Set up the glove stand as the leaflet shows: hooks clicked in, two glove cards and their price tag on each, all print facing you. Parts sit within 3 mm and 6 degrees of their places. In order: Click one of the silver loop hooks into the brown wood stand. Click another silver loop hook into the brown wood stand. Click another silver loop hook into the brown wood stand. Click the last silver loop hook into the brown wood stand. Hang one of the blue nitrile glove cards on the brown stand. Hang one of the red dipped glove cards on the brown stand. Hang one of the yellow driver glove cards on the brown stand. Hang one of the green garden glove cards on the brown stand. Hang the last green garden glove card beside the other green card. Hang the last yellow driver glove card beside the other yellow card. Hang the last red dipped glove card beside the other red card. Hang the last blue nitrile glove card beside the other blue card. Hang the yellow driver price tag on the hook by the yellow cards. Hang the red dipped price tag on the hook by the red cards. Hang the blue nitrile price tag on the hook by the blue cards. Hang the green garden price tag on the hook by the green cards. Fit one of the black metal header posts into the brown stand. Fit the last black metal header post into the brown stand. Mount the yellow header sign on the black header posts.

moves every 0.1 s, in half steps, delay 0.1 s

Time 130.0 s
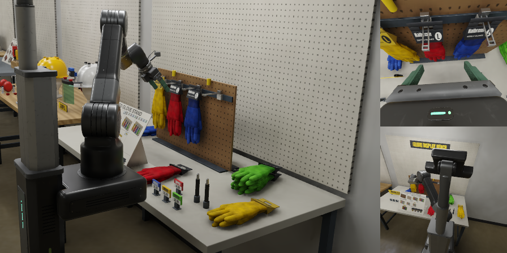C515 R468596779553578533557495418102e426515676

R558508423496498509500
R565510414496496509500
R566512412494496508500
R565516409494496508500
R567516410496496509500
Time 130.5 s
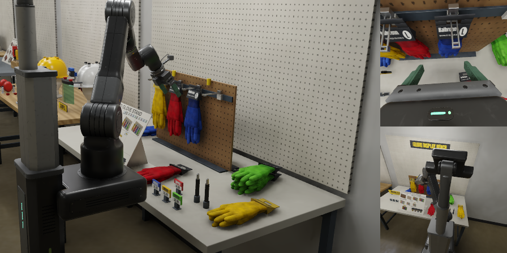C515 R482599760547583532560496420102e434505664

R567516410497498508500
R567516410498498506500
R566518412498496506500
R568518413498496506500
R568518413496496505500
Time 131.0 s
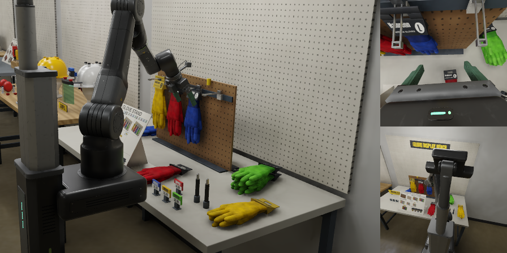C515 R500604736540586531563499422102e443499652

R569516412498498503500
R570516413499498502500
R572516414497498500500
R577518420496500499500
R584518428494500498500
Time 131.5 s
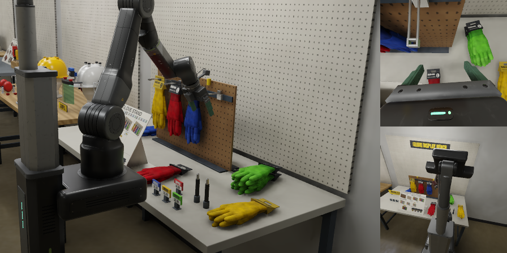C515 R518609713536588531566500424102e451496644

R592520441492500497500
R599520454492502497500
R604522471492502497500
R607522487493500500500
R606520505493500502500
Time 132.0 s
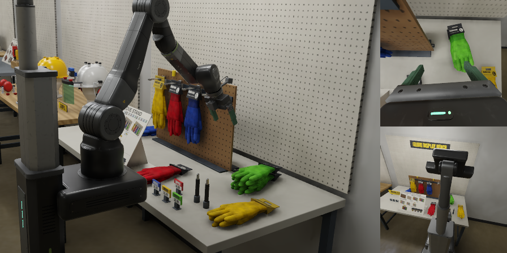C515 R543615699538589525565494424102e465501644

R603518519492498504500
R599520531494498505500
R596522539496498505500
R592532541496498505500
R586544542498496506500
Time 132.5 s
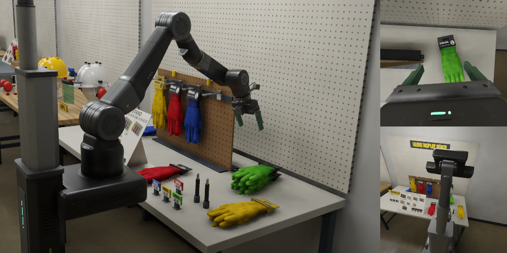C515 R571621704533592521567493426102e484516653

R574564538501496506500
R562578534504496505500
R548590529504496505500
R538594523504498505500
R525590516505498504500
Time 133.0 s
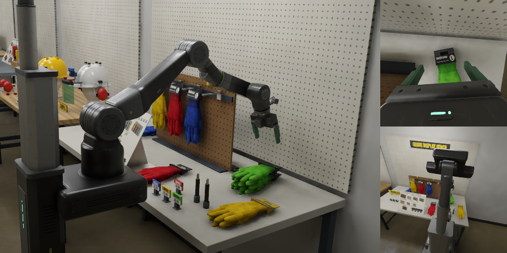C515 R590639714526594522570497428102e501542662

R518578513
R511558508
R506538505
R502518501
R498504499502500501500
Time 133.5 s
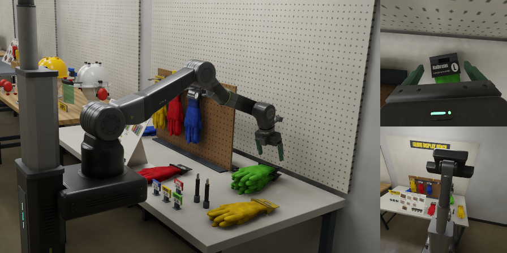C515 R595658717524594524571500429102e508559665

hold
hold
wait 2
R497498500
hold
hold
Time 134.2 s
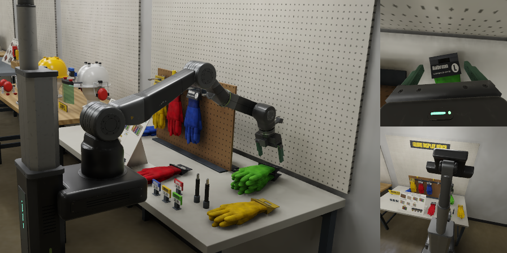C515 R595659717524594524570501429102e508559665

hold
R496506495500494500500
R493514490499490502500
R492524487500490503500
R491530488500490503500
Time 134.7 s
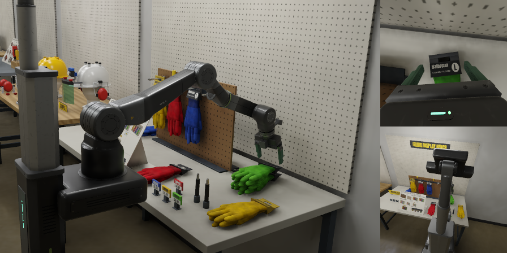C515 R594661716522594525574501432102e509560665

R494536491
R498536496
R498532499
R498524499
R498514499
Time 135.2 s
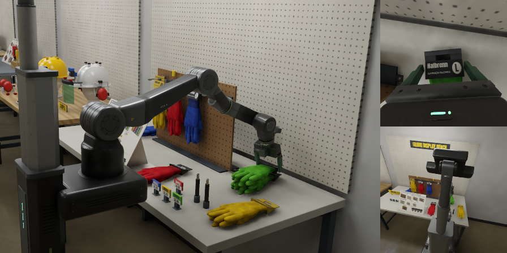C515 R594670715520594526576502435102e511565665

hold
hold
R498496499500498500497
hold
R498498499
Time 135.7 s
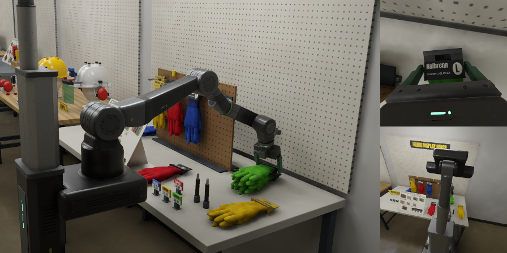C515 R594672715520594526576502436102e511566665

hold
R498498499500500500497
hold
R498498499500500500497
hold
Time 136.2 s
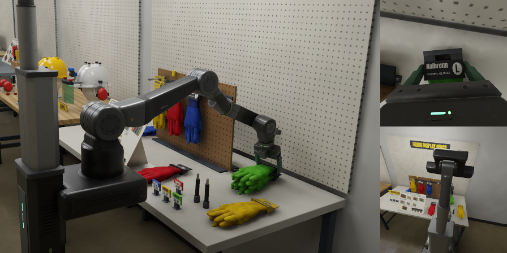C515 R594672715520595526577502436094e511566665

R498498499501500498497
hold
R498496499500500500497
R497480498499500502500
R494458495496500502497
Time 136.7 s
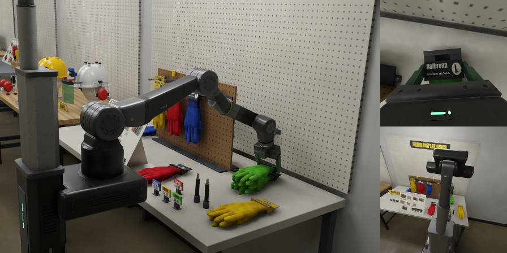C515 R594671715520594526577502436090e511566665

R492434491494500505500
R491420488494500505497
R489414484491502506500
R484416481491502506497
R481420478491500506500
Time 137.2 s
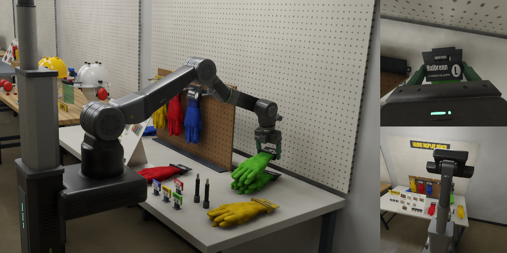C515 R591653712516597520576501435086e508555663

R478424473492500507497
R474426471492500507500
R472430467491500506497
R470434463491500506500
R467440458494500505497
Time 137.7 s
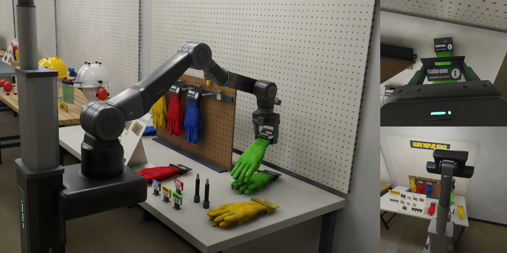C515 R585634705511599513576500435082e503541659

R462442454500500500500
R459444452508500493497
R460452453518500486500
R464462455524500481497
R465470456527500478500
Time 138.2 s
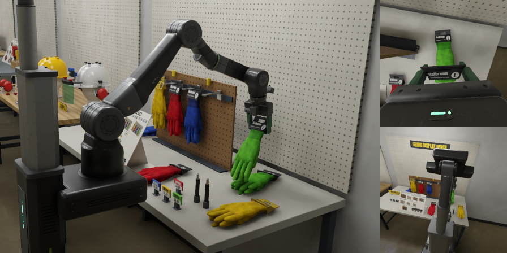C515 R575620693517596520576500435078e492521649

R465470456527500478497
R467458460524500481500
R474446468519500484497
R481448478513500490500
R487462488509500494497
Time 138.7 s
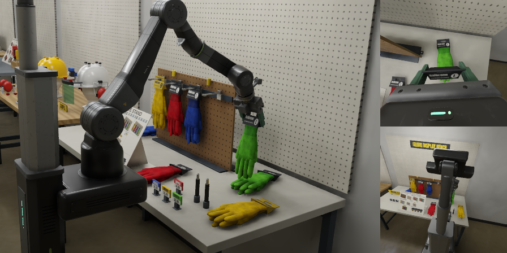C515 R567609683534585540576500435075e479504635

R495478494
hold
R498498499499500502497
hold
hold
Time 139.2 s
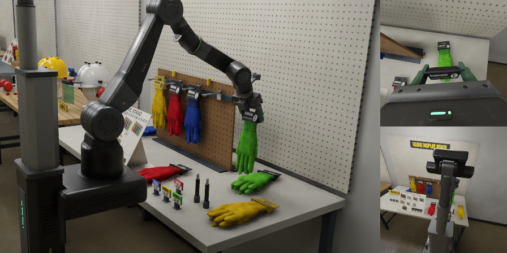C515 R566606682535584542576500435072e475501632

R485496504500502497497
R468496509498506496500
R448494516498510496500
R435494524500512497497
R424494531502512497500
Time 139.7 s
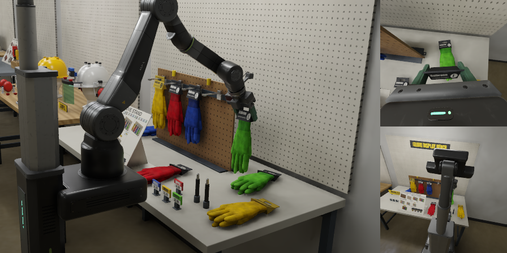C515 R559605685539584539573498431070e471499632

R419494534503512500500
R418494539503510502497
R420494543502508504500
R424494548502506504500
R426494552499506504497
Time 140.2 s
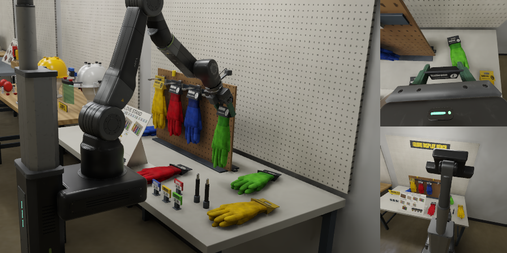C515 R538604696542583536566500425068e458495635

R428494556498508503500
R429492562499508502500
R432492567500506497500
R438492569499506494497
R446492565502506494500
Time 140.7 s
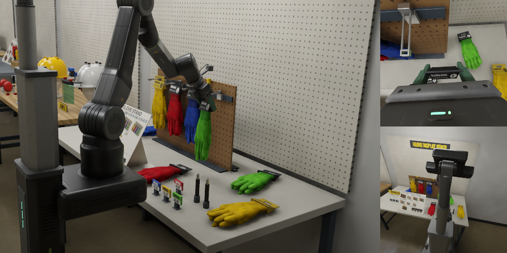C515 R520603713544584532561498421067e450494640

R457492558502504494500
R469492542502502494500
R478494529504500495497
R490496513
R496498502
